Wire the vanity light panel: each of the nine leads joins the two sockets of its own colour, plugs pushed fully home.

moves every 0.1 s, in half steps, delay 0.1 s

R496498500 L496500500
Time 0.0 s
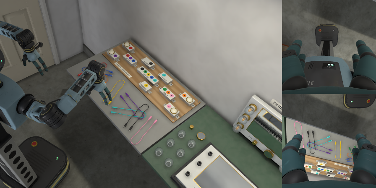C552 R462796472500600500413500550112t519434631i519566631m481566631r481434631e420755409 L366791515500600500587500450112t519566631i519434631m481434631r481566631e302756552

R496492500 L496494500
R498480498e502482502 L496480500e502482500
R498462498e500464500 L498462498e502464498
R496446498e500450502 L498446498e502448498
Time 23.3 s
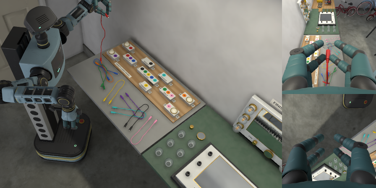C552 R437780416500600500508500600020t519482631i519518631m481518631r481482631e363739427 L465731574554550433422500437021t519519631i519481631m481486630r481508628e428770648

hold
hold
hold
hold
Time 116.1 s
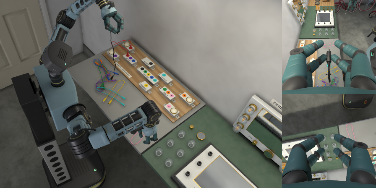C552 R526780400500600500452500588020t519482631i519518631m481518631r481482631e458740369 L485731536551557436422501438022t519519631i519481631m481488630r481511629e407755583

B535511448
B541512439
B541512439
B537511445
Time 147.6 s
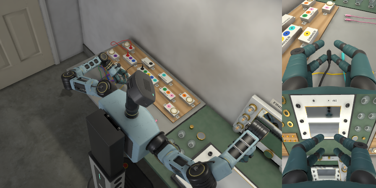C552 R633780383500600500435500576020t519482631i519518631m481518631r481482631e574740338 L498849548573556460451500413019t519518631i519482631m481489628r481512629e416805507

L532468534522528530500e545428579
L532470534522528528500
L534470532524530528500
L534470532524530526500
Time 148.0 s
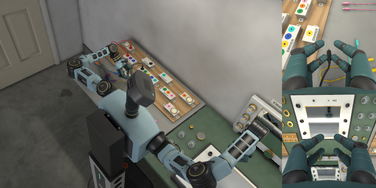C552 R633780383500600500435500576020t519482631i519518631m481518631r481482631e574740338 L503844554554573457437500422019t519518631i519482631m481489628r481512629e423793521

L532470532526530526500
L532470532528528524500
L532470532530528522500
L532470532530528522500
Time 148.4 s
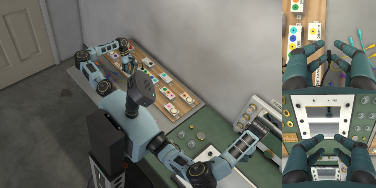C552 R634780383500600500435500576020t519482631i519518631m481518631r481482631e574740338 L508839560534586461424500435019t519518631i519482631m481489628r481512629e433786530

L530472534530530520500
L532474536530530520500
L534476538530532516500
L536478540530534514500
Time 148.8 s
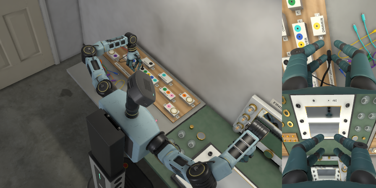C552 R634780383500600500435500576020t519482631i519518631m481518631r481482631e573740338 L513835566516595472414500449019t519518631i519482631m481489628r481512629e443780536

L539482546528536512500
L541486552526538510500e570466517
L545492559522540506500
L547494563520542504500
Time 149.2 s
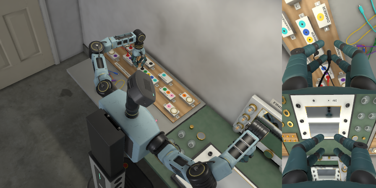C552 R634780383500600500435500576020t519482631i519518631m481518631r481482631e573740338 L520832575504599486405500469019t519518631i519482631m481489628r481512629e454775539

L549496565520542502500
L549496567520544500500
L547498567520544500500
L547498569518544498500
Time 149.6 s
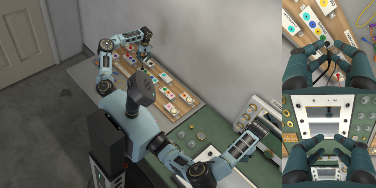C552 R634780383500600500435500576020t519482631i519518631m481518631r481482631e573740338 L528831586500600497400500494019t519518631i519482631m481489628r481512629e467772541

L547498569520542498500
L545502567520542496500
L539522562522542494500
L531544552522542494500
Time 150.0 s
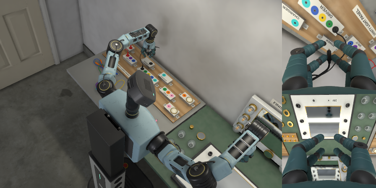C552 R634780383500600500435500576020t519482631i519518631m481518631r481482631e573740338 L537831599501600507402500519019t519518631i519482631m481489628r481512629e481773541

L518572538522538492500e506528502
L510590526522532492500
L500590514518526490500
L496578504514520492500
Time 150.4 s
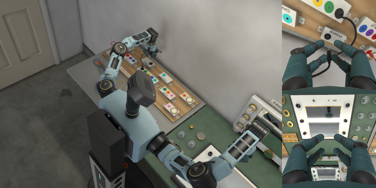C552 R634780383500600500435500576020t519482631i519518631m481518631r481482631e573740338 L541841606508598518409500541019t519518631i519482631m481489628r481512629e484778541

L494556500510512494500
L496536498506508496500
L496518498
hold
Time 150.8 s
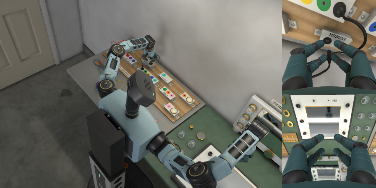C552 R634780383500600500435500576020t519482631i519518631m481518631r481482631e573740338 L541852607513596523413500550019t519518631i519482631m481489628r481512629e480782542

hold
hold
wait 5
L498508494
L498516490
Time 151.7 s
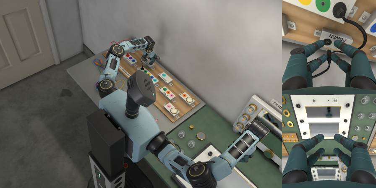C552 R634780383500600500435500576020t519482631i519518631m481518631r481482631e573740338 L541853607514596523414500550019t519518631i519482631m481489628r481512629e480782542

L498524488
L500524488
L500522492
L500518496
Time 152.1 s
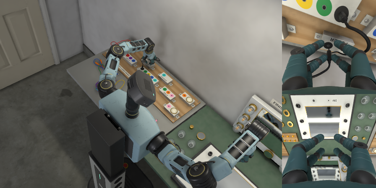C552 R634780383500600500435500576020t519482631i519518631m481518631r481482631e573740338 L541857606514596523414500550019t519518631i519482631m481489628r481512629e479783542

L500512500
L502508504
L502506504
L502506504
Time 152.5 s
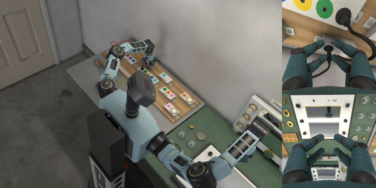C552 R634780383500600500435500576020t519482631i519518631m481518631r481482631e573740338 L542860606514596523414500550019t519518631i519482631m481489628r481512629e481785542

L500504502
L500506500
L498510498
L498514498
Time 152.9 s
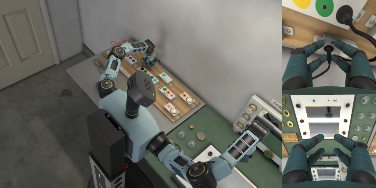C552 R634780383500600500435500576020t519482631i519518631m481518631r481482631e573740338 L542861606514596523414500550019t519518631i519482631m481489628r481512629e482786542

hold
L498510500500500500500
hold
hold
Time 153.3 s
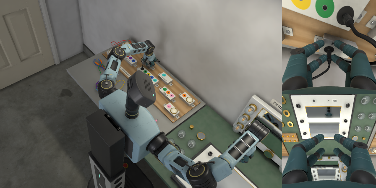C552 R634780383500600500435500576020t519482631i519518631m481518631r481482631e574740338 L542861606514596524414500550019t519518631i519482631m481489628r481512629e482786542

hold
L498502500t500502500i500497500m500489503r500510502
L496498500m500487504r500512503
L496498500500500500500i500498500m500485504r500513503
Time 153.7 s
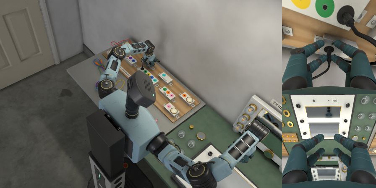C552 R634780383500600500435500576020t519482631i519518631m481518631r481482631e574740338 L542861606514596524414500550020t519518631i519482631m481489628r481512629e482786542

L498494498m500493502r500506502
L498488498m500500499r500501500
L500484498m500503499r500498499
L500482500
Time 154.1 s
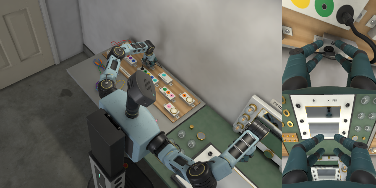C552 R634780383500600500435500576020t519482631i519518631m481518631r481482631e573740338 L542861606514596524414500550024t519520631i519480631m481477632r481523632e481786542

L500484502498500500500r500498500e510490500
L500488502m500501500
Lr500499500
hold
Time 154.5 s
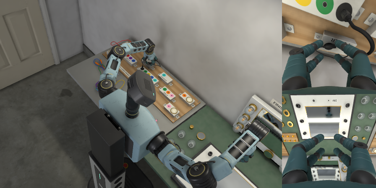C552 R634780383500600500435500576020t519482631i519518631m481518631r481482631e573740338 L542858607514596523414501550024t519520631i519480631m481479631r481521631e482784542

hold
hold
hold
Lm500509500r500491500
Lm500517494r500483494
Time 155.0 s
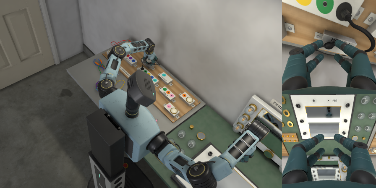C552 R634780383500600500435500576020t519482631i519518631m481518631r481482631e573740338 L542858607514596523414501550024t519520631i519480631m481480631r481520631e482784542

Lm500518494r500483494
L498498498m500517492r500483492
Lm500511495r500489495
hold
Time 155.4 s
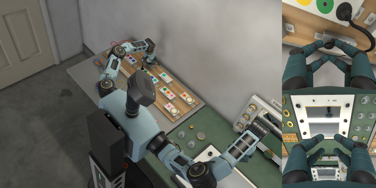C552 R634780383500600500435500576020t519482631i519518631m481518631r481482631e573740338 L542858607514596523414500550024t519520631i519480631m481494627r481506627e482784542

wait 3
Lt500503500i500497500m500483504r500517504
L498498500
Lt500502500i500498500
hold
hold
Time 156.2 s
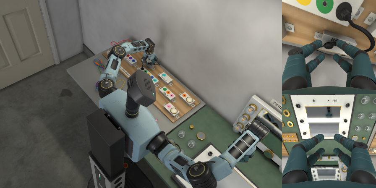C552 R634780383500600500435500576020t519482631i519518631m481518631r481482631e573740338 L542858607514596523414501550029t519522631i519478631m481480631r481519631e482784542

L500500500m500499500
hold
hold
L500498498
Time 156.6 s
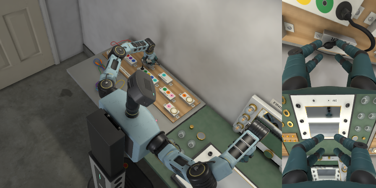C552 R634780383500600500435500576020t519482631i519518631m481518631r481482631e573740337 L543858607514596523414501550029t519522631i519478631m481478631r481522631e482784542

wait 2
Lm500511499r500489499
Lm500517495r500483495
Lm500517494r500483494
Lm500516494r500484494
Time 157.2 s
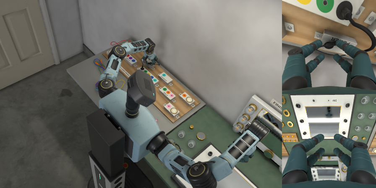C552 R634780383500600500435500576020t519482631i519518631m481518631r481482631e573740337 L543858607514596523414500550029t519522631i519478631m481488629r481512629e483784542

Lm500513495r500488495
Lm500510496r500490496
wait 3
Lt500502500i500498500m500481504r500519504
L498498500m500480504
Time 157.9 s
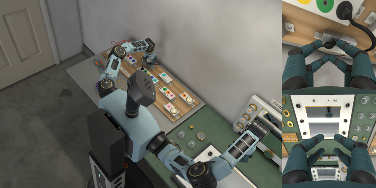C552 R634780383500600500435500576020t519482631i519518631m481518631r481482631e573740337 L543858607514596523414500550029t519522631i519478631m481494627r481506627e483784542

Li500498500m500482504
L498498498
L496498494
L494498492m500499500
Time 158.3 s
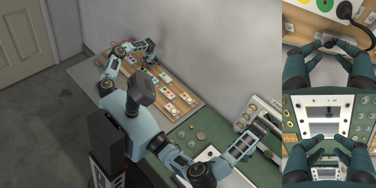C552 R634780383500600500435500576020t519482631i519518631m481518631r481482631e573740337 L543858607514596523414501550032t519524631i519476631m481476631r481524631e483784542

hold
L496500496
hold
hold
hold
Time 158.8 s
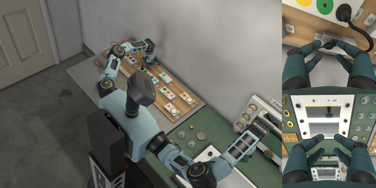C552 R634780383500600500435500576020t519482631i519518631m481518631r481482631e573740338 L542858607514596523414500550033t519524631i519476631m481476631r481525631e481784542

Lm500508500r500492500
Lm500516496r500484496
Lm500518495r500483495
Lm500517494r500483494
Lm500515494r500486495
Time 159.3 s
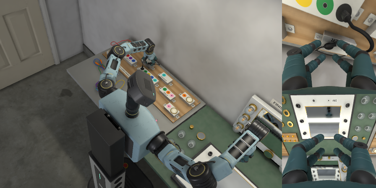C552 R634780383500600500435500576020t519482631i519518631m481518631r481482631e573740338 L542858607514596523414500550033t519524631i519476631m481490628r481511628e481784542

Lm500511496r500488496
Lm500509496
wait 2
Lt500503500i500497500m500479504r500521504
Lm500478504r500522504
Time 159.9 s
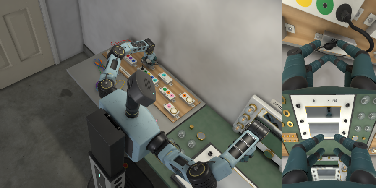C552 R634780383500600500435500576020t519482631i519518631m481518631r481482631e573740338 L542858607514596523414500550033t519524631i519476631m481494627r481506627e481784542

L498498500t500502500i500498500m500480503r500520503
L498496500m500490501
L498486500r500504500
L498472498
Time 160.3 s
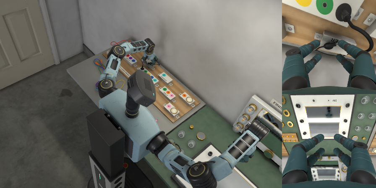C552 R634780383500600500435500576020t519482631i519518631m481518631r481482631e573740338 L542858607514596523414500550037t519527631i519473631m481474631r481526631e481784542

L500444494500498500500
L506422488498496500500
L520406470494490504500
L535404452488482506500
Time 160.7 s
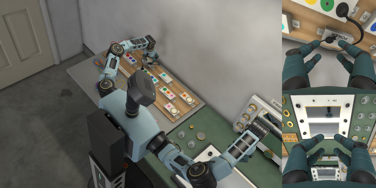C552 R633780383500600500435500576020t519482631i519518631m481518631r481482631e573740337 L543847605513596523412501548037t519527631i519473631m481473631r481527631e480779542

L555418429484474508500e548458487
L567436413480468508500e566464485
L573456405478464508500
L575470401476462508500
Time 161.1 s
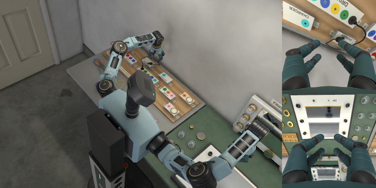C552 R634780383500600500435500576020t519482631i519518631m481518631r481482631e573740338 L552835594507599516406501535037t519527631i519473631m481473631r481527631e485774541

L577480401474462506500
L575486401474462506500
L575488403474462504500
L575488403474464502500e572506465
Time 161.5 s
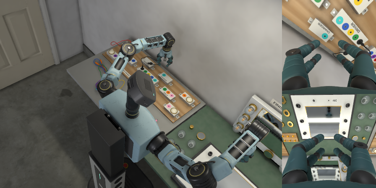C552 R634780383500600500435500576020t519482631i519518631m481518631r481482631e573740338 L565832577500600502401500513037t519527631i519473631m481473631r481527631e498773537

L573486403476464500500e568504465
L573486405476464498500e562506463
L571488407476462496500e558508465
L571488411474462494500
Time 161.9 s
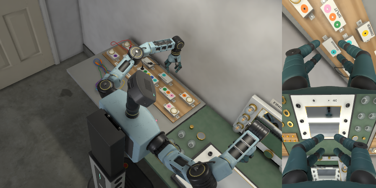C552 R634780383500600500435500576020t519482631i519518631m481518631r481482631e573740338 L579830560501599488400500491037t519527631i519473631m481473631r481527631e509773531

L569488413474462494500
L569486417474464492500
L567486419476464490500
L565486421476464490500
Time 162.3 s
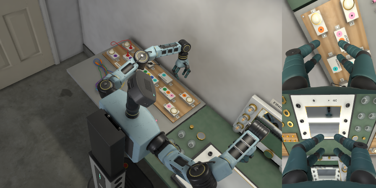C552 R634780383500600500435500576020t519482631i519518631m481518631r481482631e573740338 L593827543510596472406500466037t519527631i519473631m481473631r481527631e519776524

L565488423476464488500
L563488425476464486500
L563488429476464484500e502502498
L563486431478464484500
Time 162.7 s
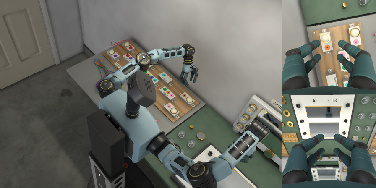C552 R634780383500600500435500576020t519482631i519518631m481518631r481482631e573740338 L604825531521591464414500449037t519527631i519473631m481473631r481527631e521777523

L561486431478464482500
L561486431480464480500
L561488431480464480500
L559488431480464478500e496498506
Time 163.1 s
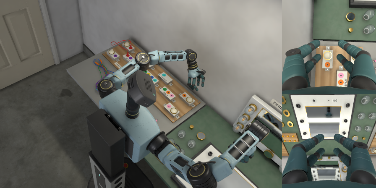C552 R634780383500600500435500576020t519482631i519518631m481518631r481482631e573740338 L616823519538583459427500432037t519527631i519473631m481473631r481527631e520777523

L559488431482464478500e496494502
L555488433484464478500
L549488439486468478500
L541490450490474480500
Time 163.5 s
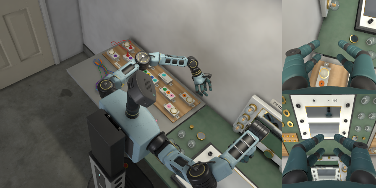C552 R634780383500600500435500576020t519482631i519518631m481518631r481482631e573740338 L628821506557572462445499416037t519527631i519473631m481473631r481527631e520776524

L528494466494482484500
L516496478496488490500
L506498488
hold
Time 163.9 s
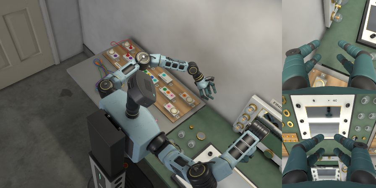C552 R634780383500600500435500576020t519482631i519518631m481518631r481482631e573740338 L633820502565567465453500412037t519527631i519473631m481473631r481527631e520775523

hold
hold
hold
hold
L496498502
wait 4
B500505501
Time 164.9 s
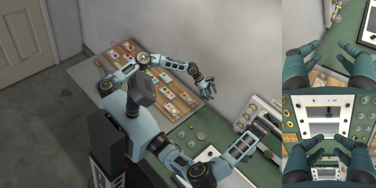C552 R634780383500600500435500576020t519482631i519518631m481518631r481482631e573740338 L633820501566567465453500412037t519527631i519473631m481473631r481527631e520775523

B501512503
B501522505
B501531507
B502539508
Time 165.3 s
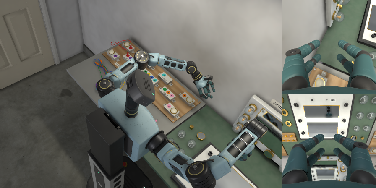C552 R632780387500600500434500576020t519482631i519518631m481518631r481482631e571740342 L630820506566567466454500411037t519527631i519473631m481473631r481527631e516775527

B502546510
L496500500 B502553512
B502559513
B503564514
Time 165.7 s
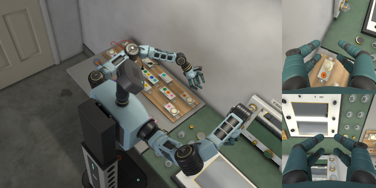C552 R620780406500600500432500574020t519482631i519518631m481518631r481482631e561740359 L615820525567567467456500410037t519527631i519473631m481473631r481527631e501775543

B503567515
B503570516
B503571516
B503572516
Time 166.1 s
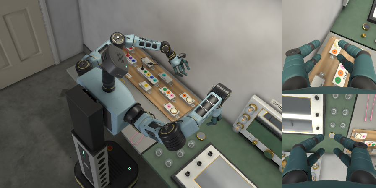C552 R603780434500600500429500571020t519482631i519518631m481518631r481482631e546740384 L592820552568567470460500408037t519527631i519473631m481473631r481527631e478775565

B503570516
B503568515
B503565514
B502561514
